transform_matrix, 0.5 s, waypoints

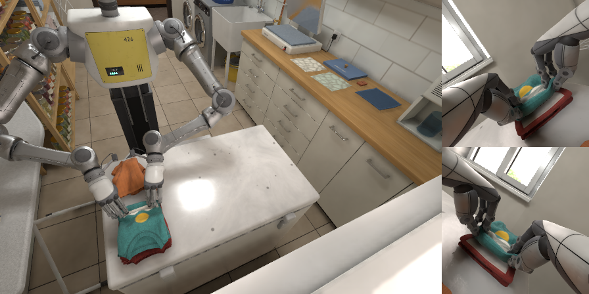R 660 -149 76, 43 17 -88, 87 18 46, 2, tips 17 39 135, 26 56 136, 8 58 137, -11 51 131. L 661 -43 76, 43 -17 -88, -87 17 -46, 1, tips 17 -41 135, 26 -58 137, 7 -59 139, -11 -52 131. Base. Camera 1083 -18 829, -58 33 -74, 41 91 9
right matrix: -0.234 0.870 0.433 0.660 0.969 0.175 0.172 -0.149 0.074 0.460 -0.885 0.076; gripper: 0.002; thumb: 0.017 0.039 0.135; index: 0.026 0.056 0.136; middle: 0.008 0.058 0.137; ring: -0.011 0.051 0.131
left matrix: -0.231 -0.871 0.433 0.661 -0.970 0.171 -0.173 -0.043 0.077 -0.460 -0.884 0.076; gripper: 0.001; thumb: 0.017 -0.041 0.135; index: 0.026 -0.058 0.137; middle: 0.007 -0.059 0.139; ring: -0.011 -0.052 0.131
base: 0.000 0.000 0.000

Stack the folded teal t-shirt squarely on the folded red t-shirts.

right matrix: -0.221 0.926 0.306 0.654 0.970 0.176 0.168 -0.150 0.102 0.334 -0.937 0.078; gripper: 0.027; thumb: 0.015 0.027 0.134; index: 0.026 0.075 0.137; middle: 0.006 0.074 0.136; ring: -0.011 0.070 0.131
left matrix: -0.219 -0.927 0.304 0.654 -0.970 0.173 -0.170 -0.042 0.105 -0.332 -0.937 0.078; gripper: 0.027; thumb: 0.015 -0.027 0.135; index: 0.024 -0.073 0.136; middle: 0.006 -0.075 0.136; ring: -0.011 -0.075 0.133
